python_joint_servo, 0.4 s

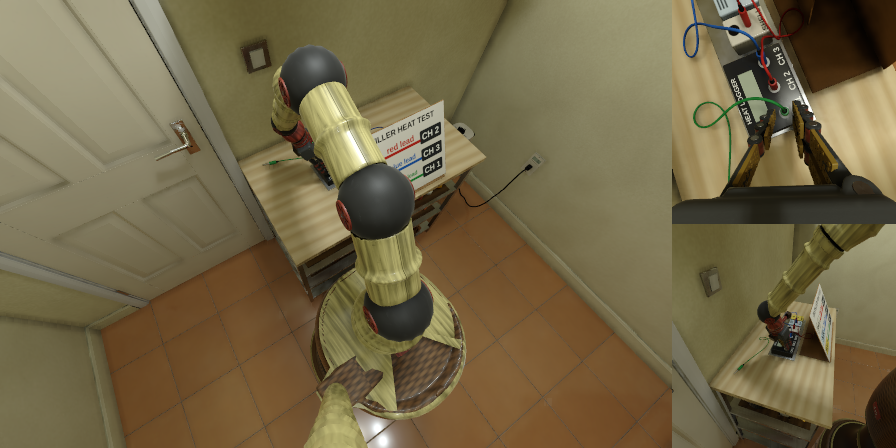R joints 11 36 31 78 -35 47 -49, 606 -227 82, -17 -40 -90, -91 41 -1, 28. Torso joints 286. Base. Camera 30 152 957, 35 -27 -90, -60 -80 0
arm.servo_j([0.186, 0.631, 0.535, 1.354, -0.618, 0.823, -0.856])
arm.gripper.move(0.028)
torso.move(0.286)
base.move(0.000, 0.000, 0.000)

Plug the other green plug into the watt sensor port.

arm.servo_j([0.178, 0.610, 0.475, 1.346, -0.441, 0.862, -1.032])
